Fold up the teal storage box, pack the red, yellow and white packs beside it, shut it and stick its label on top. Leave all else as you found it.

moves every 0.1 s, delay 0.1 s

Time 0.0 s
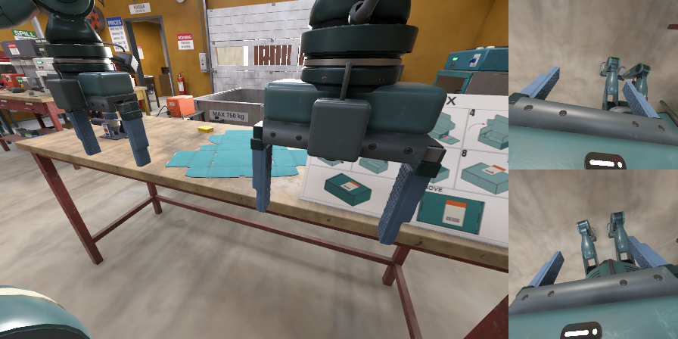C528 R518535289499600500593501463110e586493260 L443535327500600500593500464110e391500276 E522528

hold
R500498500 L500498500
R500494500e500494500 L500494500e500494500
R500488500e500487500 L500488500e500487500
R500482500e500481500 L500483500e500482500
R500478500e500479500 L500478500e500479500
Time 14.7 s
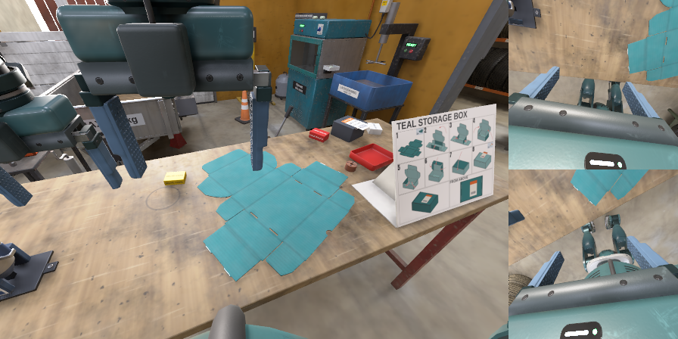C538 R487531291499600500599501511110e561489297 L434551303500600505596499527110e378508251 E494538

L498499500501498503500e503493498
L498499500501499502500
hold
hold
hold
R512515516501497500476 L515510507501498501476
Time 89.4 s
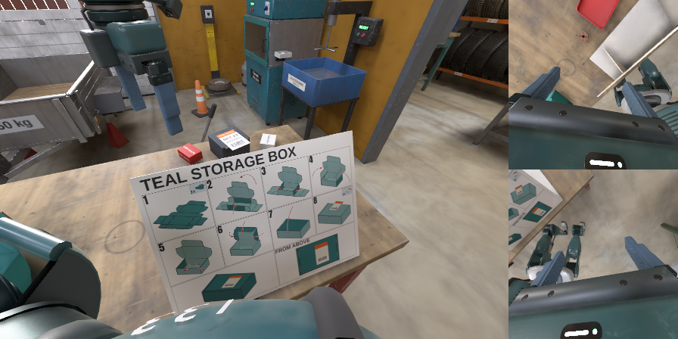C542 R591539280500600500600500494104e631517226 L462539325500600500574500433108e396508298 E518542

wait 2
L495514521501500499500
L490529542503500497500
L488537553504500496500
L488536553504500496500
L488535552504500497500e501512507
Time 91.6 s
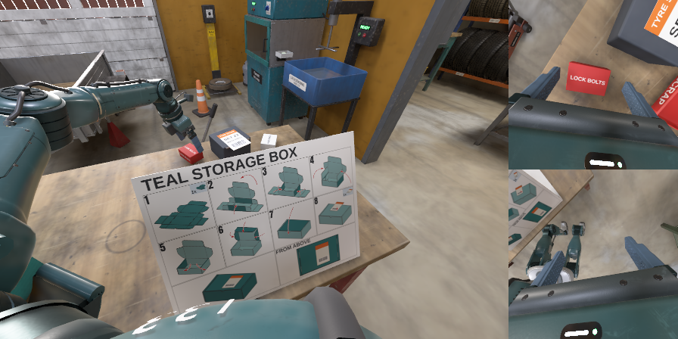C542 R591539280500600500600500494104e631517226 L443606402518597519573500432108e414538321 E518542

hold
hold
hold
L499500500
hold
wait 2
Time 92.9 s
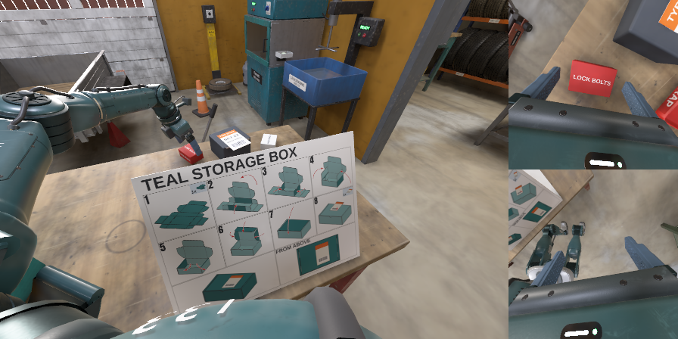C542 R591539280500600500600500494104e631517226 L440611403517597519574500433108e415541321 E518542

L500514500
L500508500500500500495
hold
L501501500500500500495
hold
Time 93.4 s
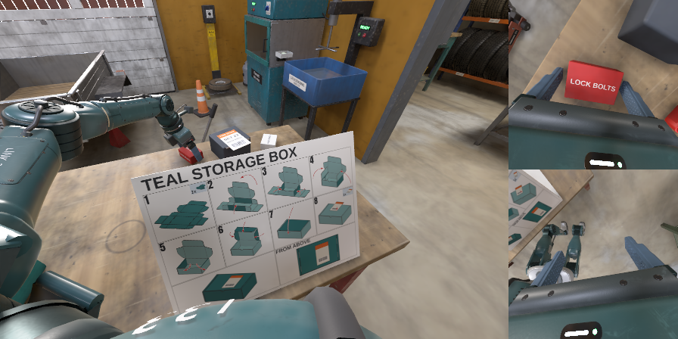C542 R591539280500600500600500494104e631517226 L440617402517597519574500433095e416543321 E518542

L500500500500500500495
hold
L500500500500500500495
L500500500
L500500500500500500495
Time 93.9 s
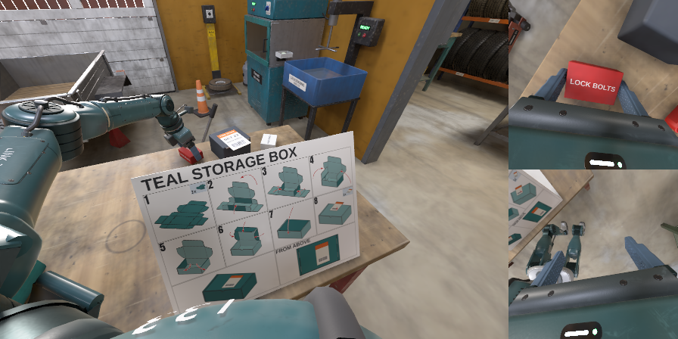C542 R591539280500600500600500494104e631517226 L441617403517597519574500432084e416543321 E518542

hold
L500500500500500500495
hold
L500500500500500500495
hold
L500500500500500500504
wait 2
L499476497
L499451494e485472492
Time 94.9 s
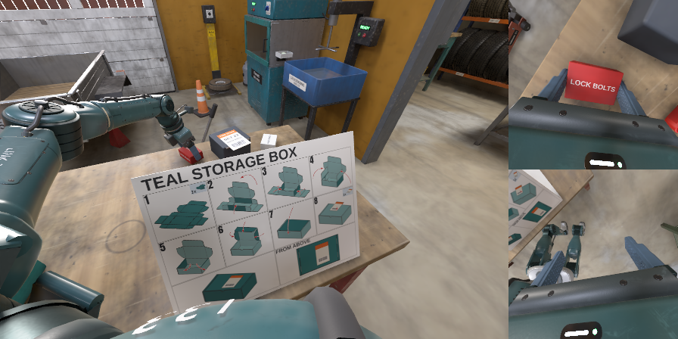C542 R591539280500600500600500494104e631517226 L440614402517597518574500432079e414542320 E518542

L499436490
L500438483
L504444474
L510450466
L514457459e475482477
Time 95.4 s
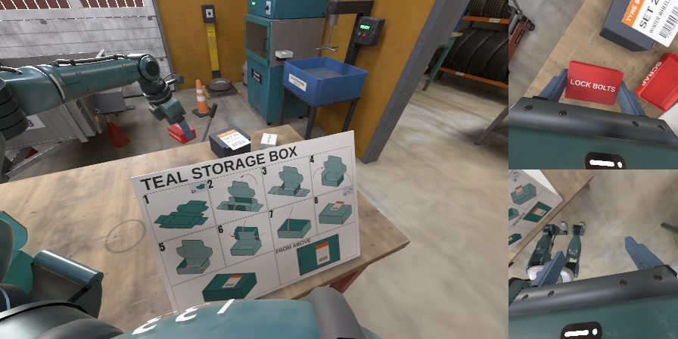C542 R591539280500600500600500494104e631516226 L442584391517597519574500433079e402528312 E518542

L517460456e477486477
L518463454e480490479
L517463454500501500500e483493481
L517462453e486494483
L518462454e490492486
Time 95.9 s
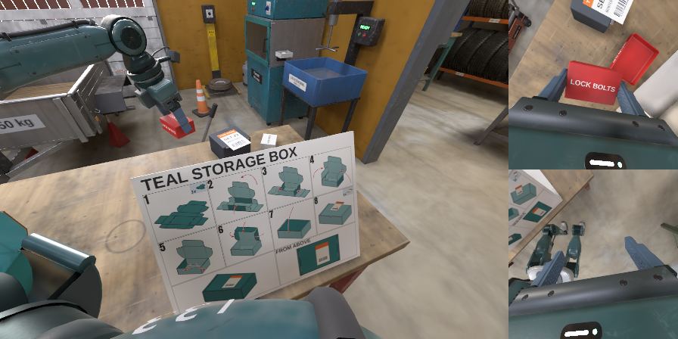C542 R591539280500600500600500494104e631517226 L451565367518597519574500432079e392523301 E518542

L518463454
L518463454
L518463454
L518463454
L518463454
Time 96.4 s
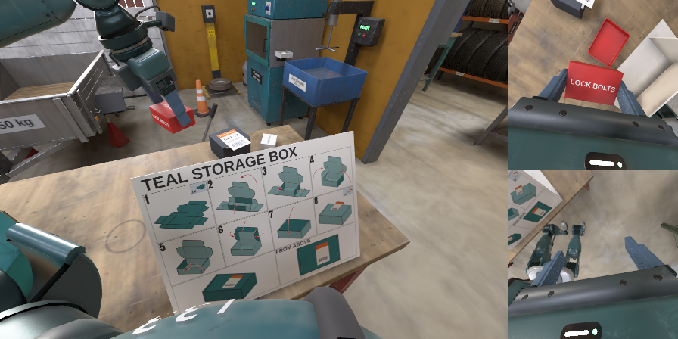C542 R591539280500600500600500494104e631517226 L461546344518596519574500432079e390518297 E518542

L516465457500500501500e505481496
L510477472e504485497
L505491489e501493498
hold
hold
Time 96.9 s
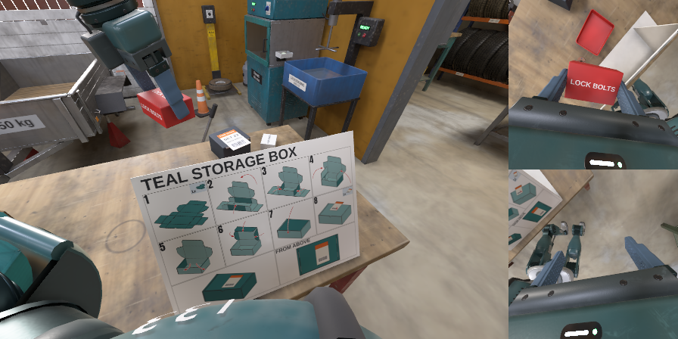C542 R591539280500600500600500494104e631517226 L465537332517597519574500432079e391512295 E518542

L500498500
hold
B500500502
B500498507
B500495515
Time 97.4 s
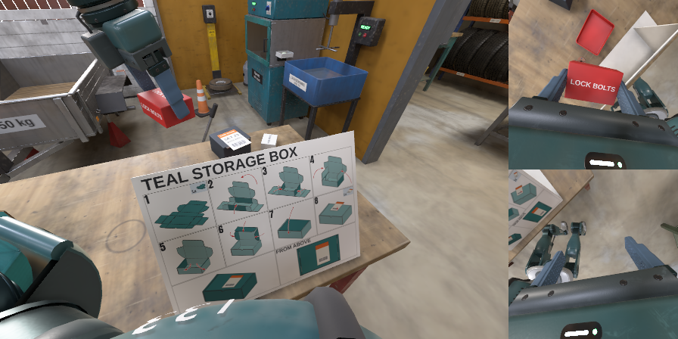C542 R591539280500600500600500494104e632517226 L465537332517597519574500432079e391512295 E518542

B500492524
B500489533
B500486541
B500484547
B500482554
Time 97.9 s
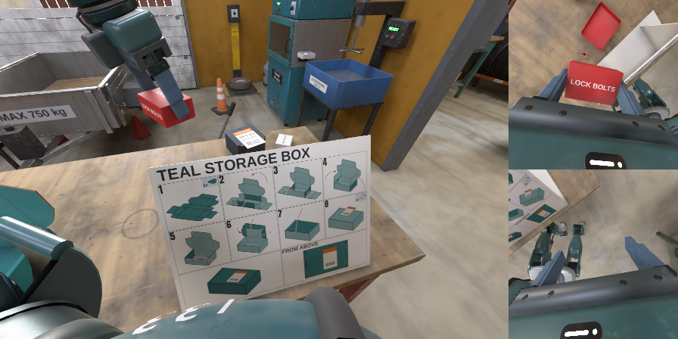C542 R591539280500600500600500494104e631517226 L465537332517597519574500432079e391512295 E518542

B500480561
B500478566
B500476571
B501475576
B501474579
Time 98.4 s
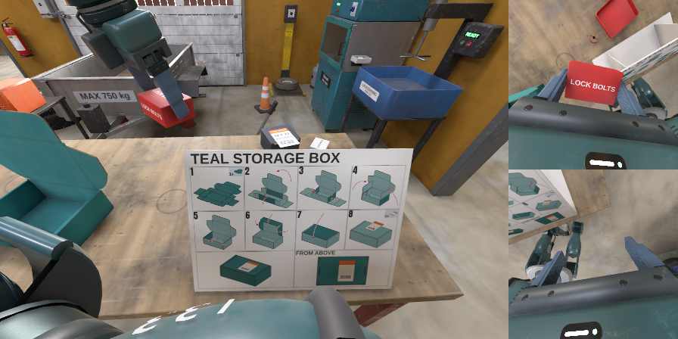C542 R591539280500600500600500494104e631516226 L465537332517597519574500432079e391512296 E518542

B501473581
B501472583
B501472585
B501472585
B501472585
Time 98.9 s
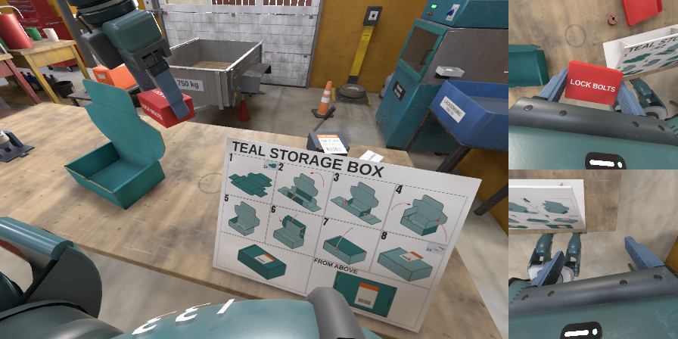C542 R591539280500600500600500494104e631517226 L465537332517597519574500432079e391512295 E518542

B501473583
B501474580
B501474577
B500476573
B500477569
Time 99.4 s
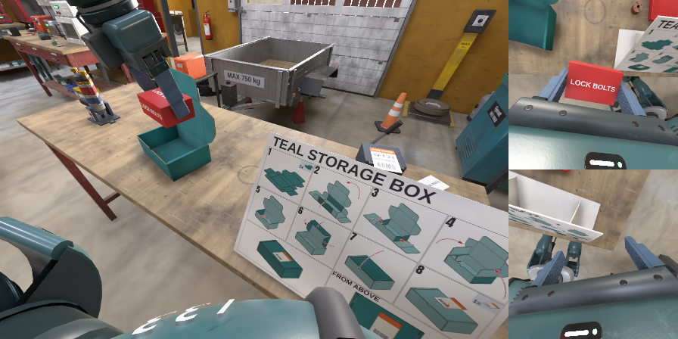C542 R591539280500600500600500494104e631516226 L465537332517597519574500432079e391512295 E518542

B500479563
B501481557
B500483551
B500486543
B500488536
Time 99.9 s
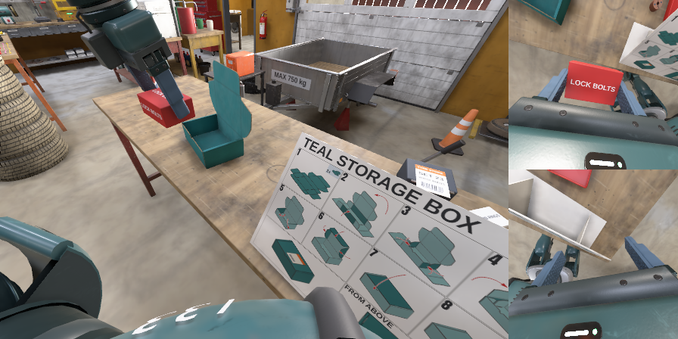C542 R591539280500600500600500494104e631516226 L465537332517597519574500432079e391512295 E518542

B500491528
B500493520
B500496511
hold
hold
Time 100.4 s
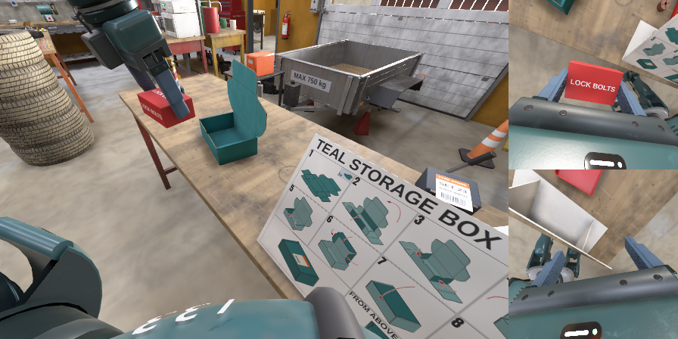C542 R591539280500600500600500494104e631517226 L465537332517597519574500432079e391512295 E518542

E499500
E487500
E461500
E427500
E395500
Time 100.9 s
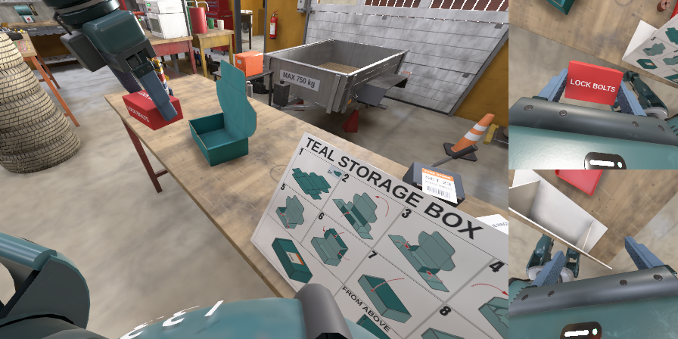C542 R584539291500600500600500507104e631517242 L452537326515597521582500442079e384512281 E511542

E371500
E361500
E365500
E384500
E416500
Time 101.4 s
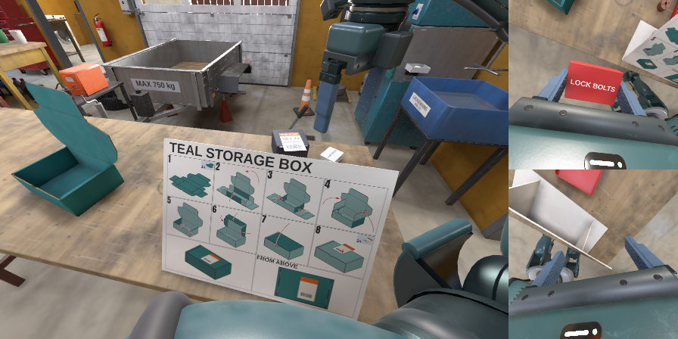C542 R526539329500600500573500568104e593517321 L402537273498597526600500507079e377512195 E472542

hold
hold
hold
hold
hold
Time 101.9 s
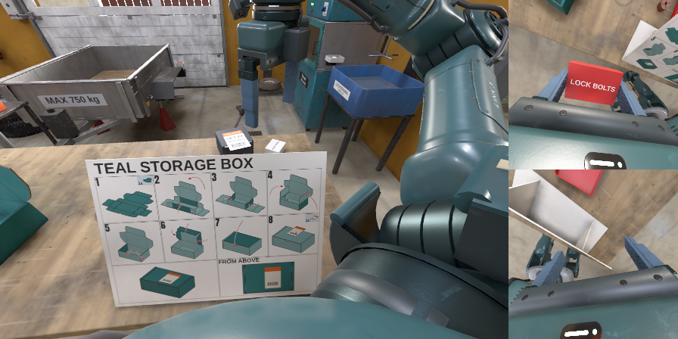C542 R509539332500600500561500580104e577517335 L396537256494597525597500523079e385512174 E462542

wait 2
R504504517499517499500
R508507535498535499500
R510509543498542499500
R510510543498542499500
R509511541498543499500e502503500
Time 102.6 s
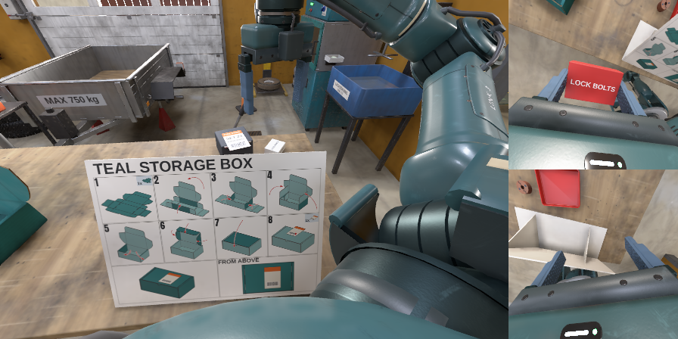C542 R513542348500600496593501536104e578520335 L396537256494597525597500523079e385512174 E462542

R508513540498543499500e501502500
R507517539498542500500e502504500
R507521538498541502500
R506525538498541504500
R505529538498541505500
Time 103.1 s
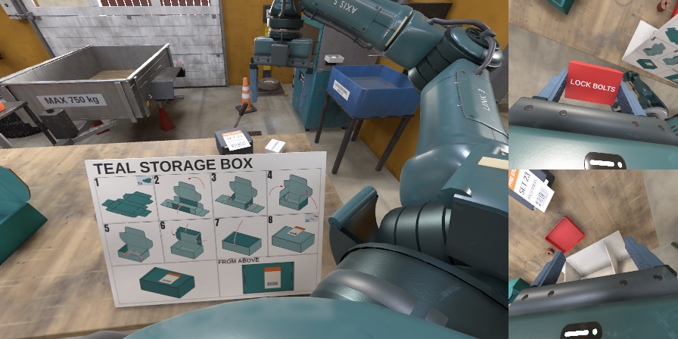C542 R516552369493599491592503460104e579523335 L396537256494597525597500523079e385512174 E462542

R505531537498541506500
R505532536499542505500
R505533536498542505500
R504533536498541506500
R505533536498540506500e500507501
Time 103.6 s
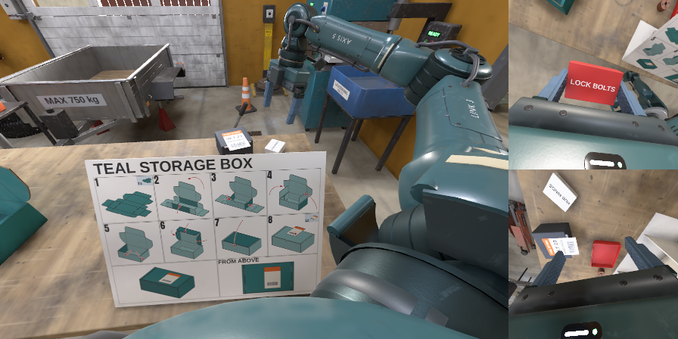C542 R519569388479598497538505408104e580529336 L396537256494597525597500523079e385512174 E462542

R505532536499541506500e498504502
R505532537499541505500e495506503
R505533536498540505500
R504537531498535505500
R504542524499528504500
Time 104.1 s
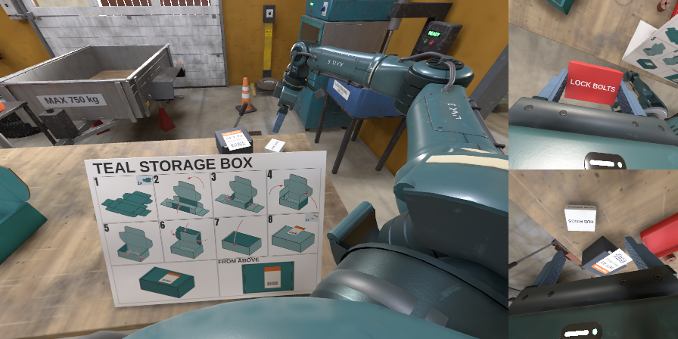C542 R522587407473596510467501405104e577533338 L396536256494597525597500523079e385512174 E462542

R502550514500516502500
R500551505
R499535501
hold
hold
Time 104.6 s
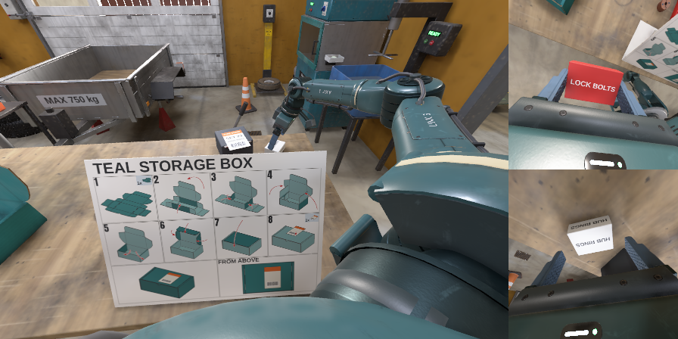C542 R522606411473595514454500411104e574539339 L396536256494597525597500523079e385512174 E462542

R500499499
R500501500
R498509501
R496516501
R497521500
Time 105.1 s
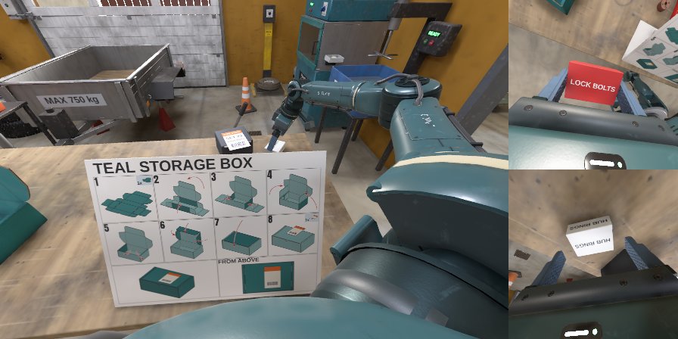C542 R521610411473595514454500411104e573540340 L396537256494597525597500523079e385512174 E462542

R499520500500500501495
R500515500
R500508500500500500495
R500503500500500500495
R500501500500500500495
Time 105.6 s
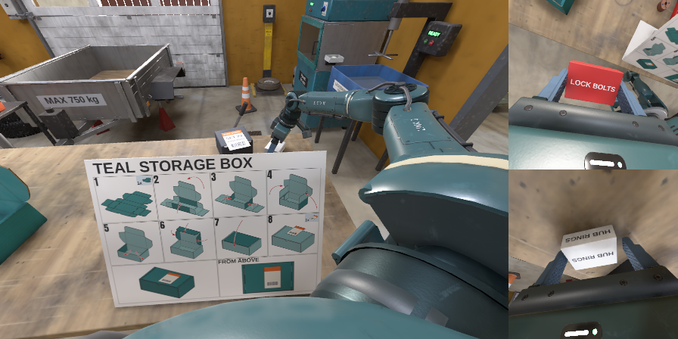C542 R521616411472595514454500411094e571543341 L396537256494597525597500523079e385512174 E462542

R501500500500500500495
R501500500500500500495
R500500500500500500495
R500500500500500500495
R500501500500500500495
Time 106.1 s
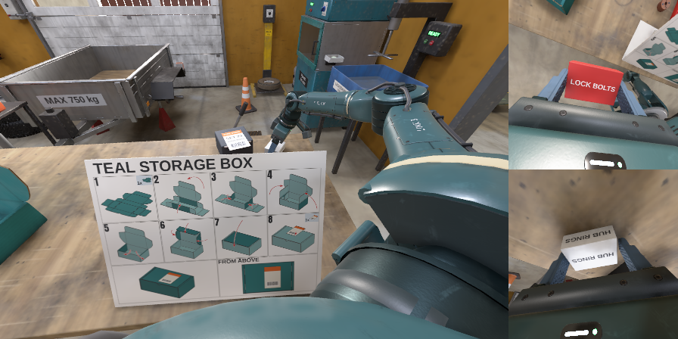C542 R521616411472595514454500411081e571543341 L396537256494597525597500523079e385512174 E462542

R501501500500500500495
R500500500500500500495
R500499500500500500495
hold
R500500500500500500495
R500500500500500500504
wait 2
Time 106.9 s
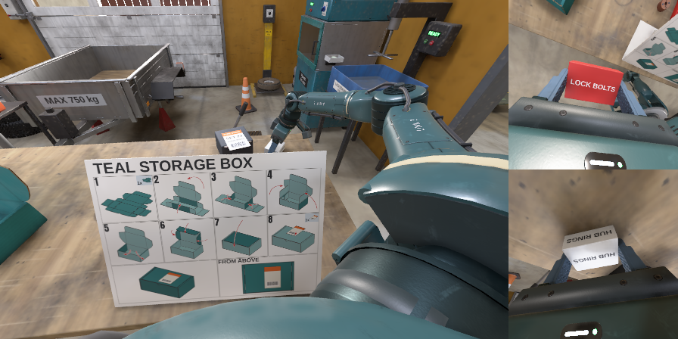C542 R521616411472595514454500411074e571543341 L396536256494597525597500523079e385512174 E462542

R501475497500493500500
R502451494500486500500e510481496 Le500499500
R502439490500483500500e511478496
R501442485500482500500e511482496
R498447477500482500500e515485492
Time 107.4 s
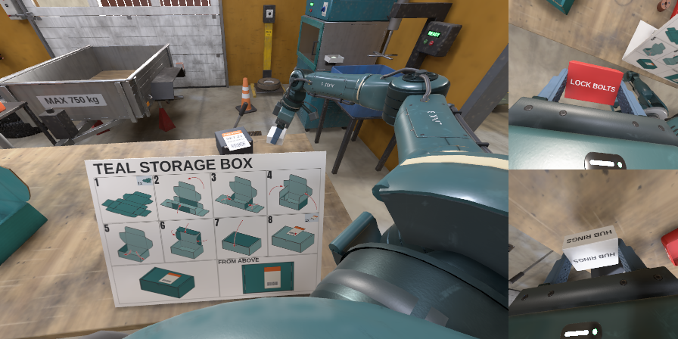C542 R522595407470595508476500403074e576536339 L396537256494597525597500523079e385512174 E462542

R495451468499482500500
R491457460499482500500
R488461456499482500500
R487463453499482500500
R487464452499482500500
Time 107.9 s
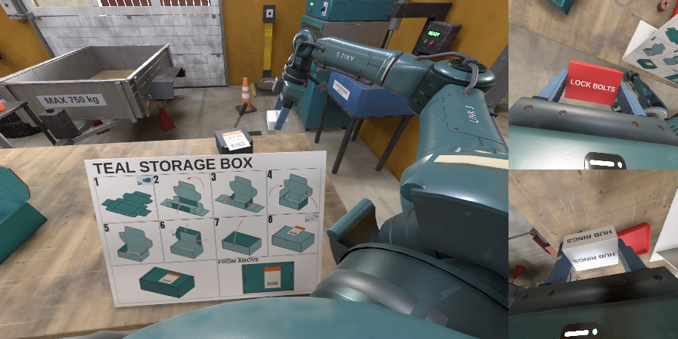C542 R517572386469595498508500400074e584531334 L396537256494597525597500523079e385512174 E462542

R487464452499482500500
R487464452499482500500
R487463453499483500500
R487463453499483500500
R487463452499482500500e495487501
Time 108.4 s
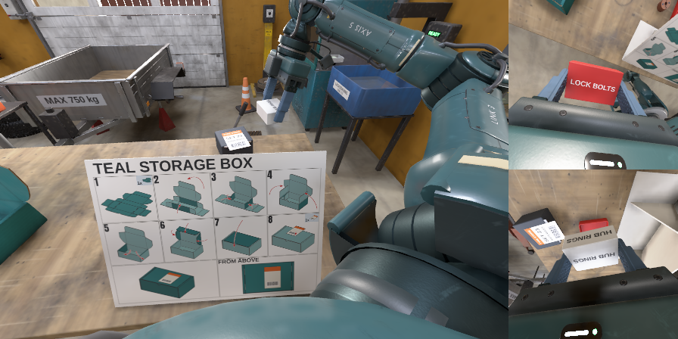C542 R511553362472595488539500408074e586527332 L396537256494597525597500523079e385512174 E462542

R487464452499482500500e493483501
R487464452499482500500
R488466456499484500500
R492478472499490500500
R497492489499496500500
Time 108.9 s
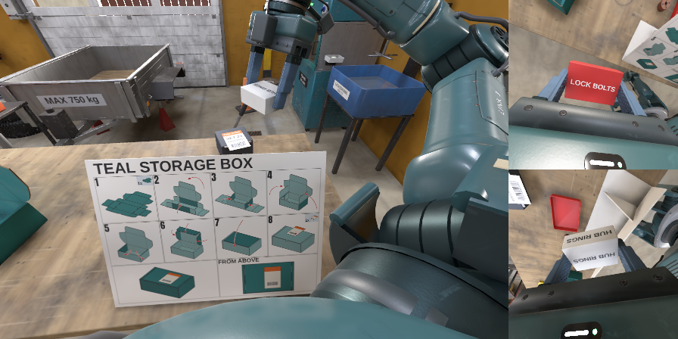C542 R505536340477595481564500423074e581520333 L396537256494597525597500523079e385512174 E462542

hold
hold
hold
hold
B500502499
B501504498
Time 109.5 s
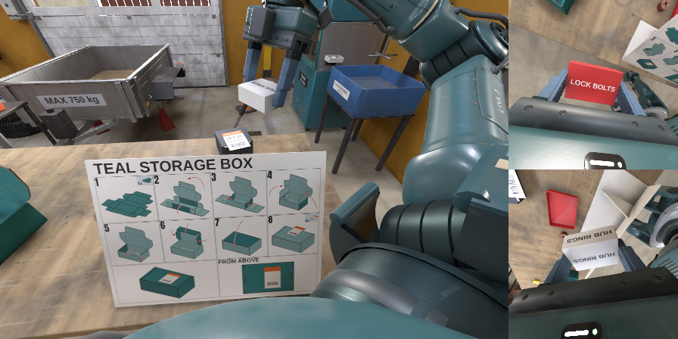C542 R505536339477595480564500423074e581520333 L396537256494597525597500523079e384512174 E462542

B501506497
B501508495
B501510494
B501512493
B501513492
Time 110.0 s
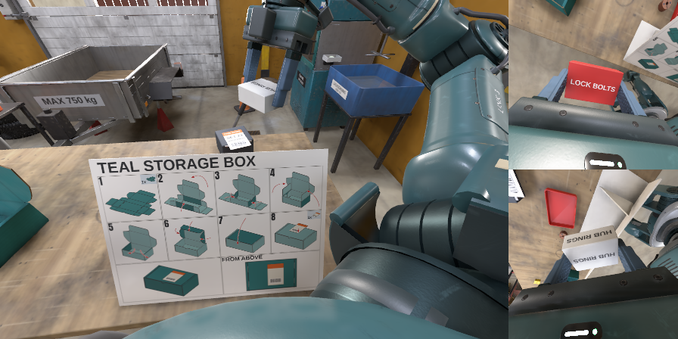C542 R505536339477595480564500423074e581520333 L396537256494597525597500523079e384512174 E462542

B501514491
B502516490
B502518489
B502520489
B502521488
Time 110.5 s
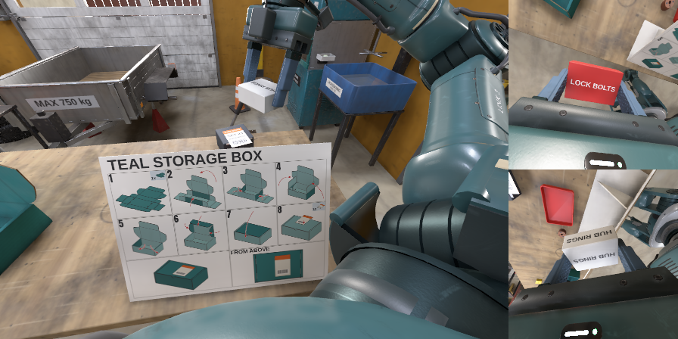C542 R505536339477595480564500423074e581520332 L396537256494597525597500523079e383512174 E462542

B503523486
B503524485
B503526484
B503527484
B503528483
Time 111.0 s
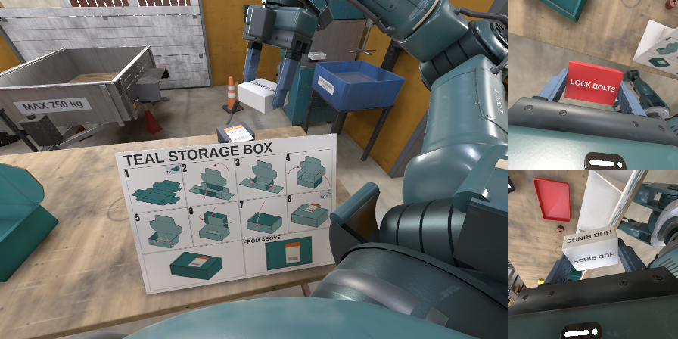C542 R505536339477595480564500423074e580520332 L396537256494597525597500523079e383512174 E462542

B503529482
B503531481
B504532481
B504533480
B504534479
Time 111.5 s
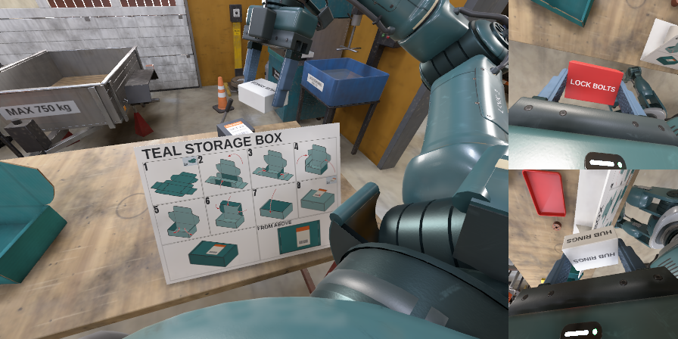C542 R505536339477595480564500423074e580520332 L396537256494597525597500523079e383512174 E462542

B504536479
B504536479
B504537478
B505538477
B505538476
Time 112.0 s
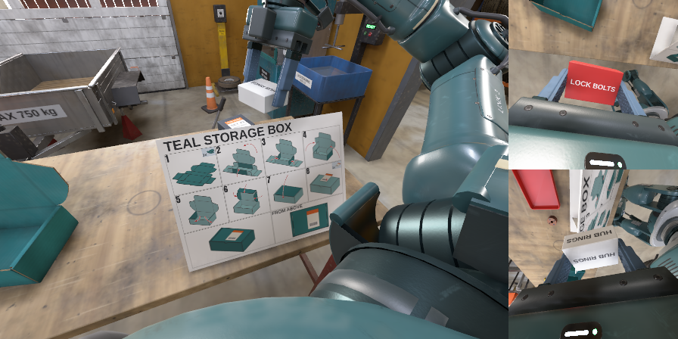C542 R505536339477595480564500423074e580520332 L396537256494597525597500523079e382512174 E462542

B505539476
B504540476
B505541476
B505540475
B505541475
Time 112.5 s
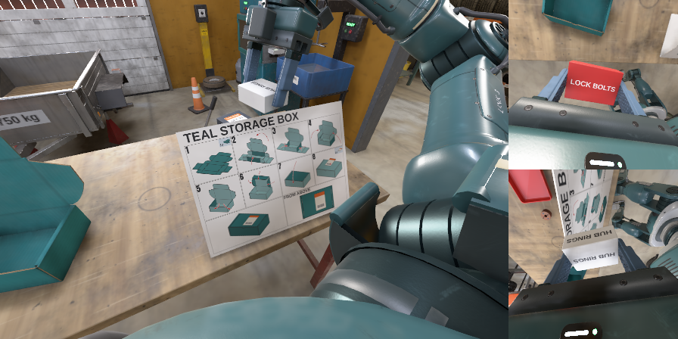C542 R505536339477595480564500423074e580520332 L396537256494597525597500523079e382512175 E462542

B505542475
B505542475
B505542474
B505542474
B505542474
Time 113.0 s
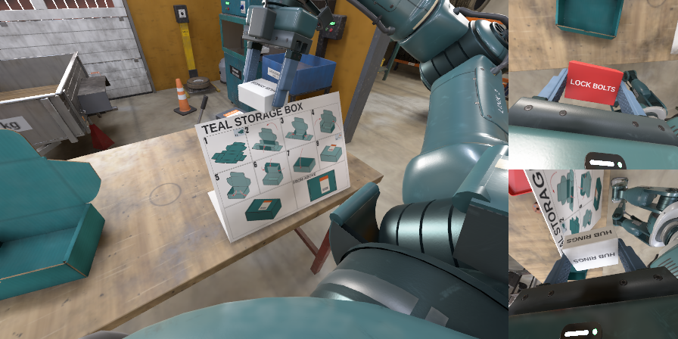C542 R505536339477595480564500423074e580520331 L396537256494597525597500523079e382512174 E462542

B505542475
B505542475
B505542475
B505541475
B505541475
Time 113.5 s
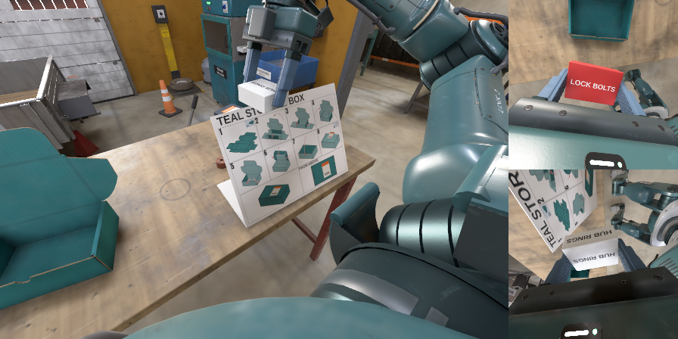C542 R505536339477595480564500423074e580520331 L396537256494597525597500523079e382512174 E462542

B505541475
B505540476
B505539476
B504539476
B504538477
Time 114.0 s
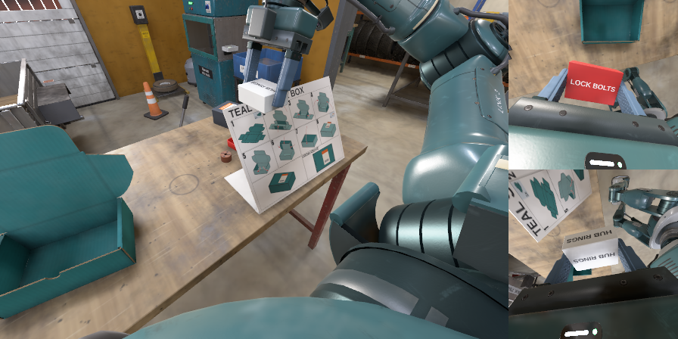C542 R505536339477595480564500423074e580520331 L396537256494597525597500523079e382512174 E462542

B504537478
B505536478
B504536478
B504535479
B504534480
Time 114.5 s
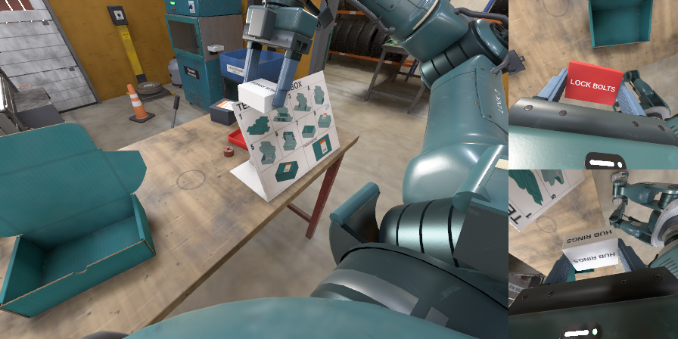C542 R505536339477595480564500423074e580520332 L396537256494597525597500523079e383512174 E462542

B504532481
B503531481
B503530482
B503529482
B503528483
